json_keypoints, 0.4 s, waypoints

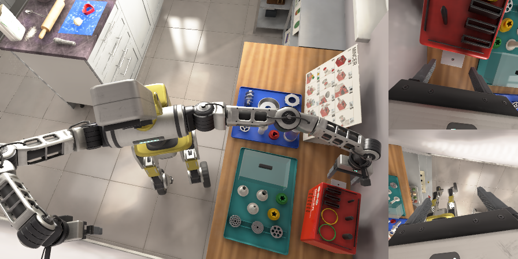R 404 -230 1260, 0 0 -100, 0 -100 0, 110. L 329 727 1025, 23 -12 -97, -46 -89 0, 80. Base. Camera 497 193 2076, -43 -2 -90, 14 99 -9
{"right": {"points": [404.4, -230.1, 1379.9, 404.4, -165.0, 1260.0, 404.4, -295.0, 1259.9]}, "left": {"points": [301.2, 742.2, 1140.6, 305.5, 683.1, 1025.0, 351.7, 771.6, 1024.5]}, "base": [0.0, 0.0, 0.000]}

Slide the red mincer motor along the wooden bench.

{"right": {"points": [404.5, -230.4, 1379.8, 404.5, -165.3, 1259.8, 404.5, -295.3, 1259.7]}, "left": {"points": [315.5, 738.3, 1084.3, 320.0, 679.4, 968.5, 366.4, 767.8, 968.4]}}
